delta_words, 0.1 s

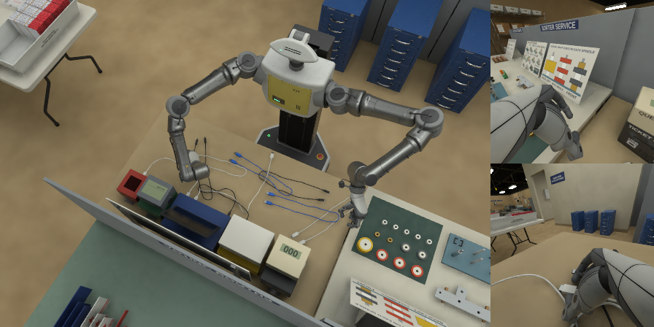R -432 1832 883, -64 77 8, 12 0 99, 13, tips 16 30 122, 18 72 124, 7 47 80, -11 44 71. L 347 1615 479, -44 85 -29, -55 -1 84, 15, tips 16 -29 122, 18 -73 124, 7 -47 80, -11 -44 71. Base. Camera 1838, -5 90 43, 100 5 0

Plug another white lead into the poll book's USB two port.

R down 1 tipaway 0 close 2t500502500i500498500m500500499r500500500 L right 0 close 1t500501500i500500500m500500500r500499500 B500500500
